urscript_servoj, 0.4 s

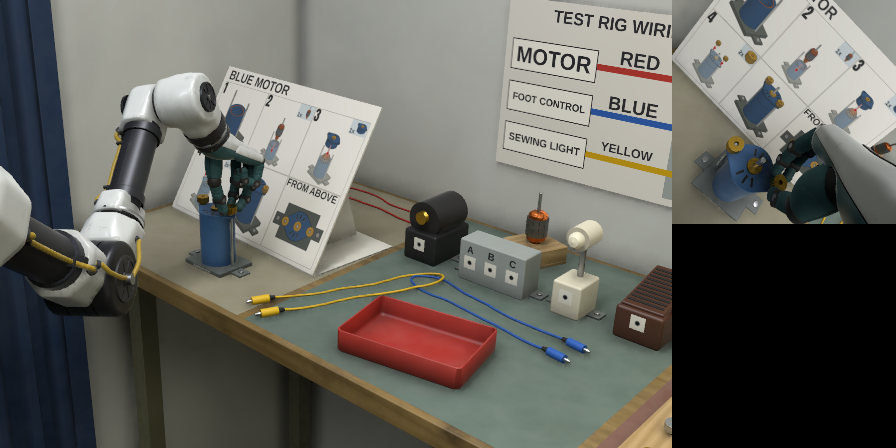R joints 48 6 81 -11 -92 23, 627 -326 979, 0 0 -100, 87 -50 0, 12, tips 17 32 124, 24 58 125, 7 60 125, -10 40 57, -21 40 52. Torso joints 329. Base. Camera -661 -599 1477, 92 7 -38, 8 -100 2
servoj([0.8330, 0.1123, 1.4158, -0.1920, -1.6135, 0.3963])
rq_move(224)
set_thumb([0.017, 0.032, 0.124])
set_index([0.024, 0.058, 0.125])
set_middle([0.007, 0.060, 0.125])
set_ring([-0.010, 0.040, 0.057])
set_little([-0.021, 0.040, 0.052])
set_torso([0.329])
set_base([0.000, 0.000, 0.0000])

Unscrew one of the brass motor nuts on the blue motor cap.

servoj([0.8377, 0.2957, 1.4490, 0.4021, -1.6113, -0.1848])
rq_move(255)
set_thumb([0.016, 0.034, 0.124])
set_middle([0.007, 0.059, 0.125])
set_ring([-0.010, 0.041, 0.056])
set_little([-0.021, 0.041, 0.051])
set_base([0.000, 0.000, -0.0001])
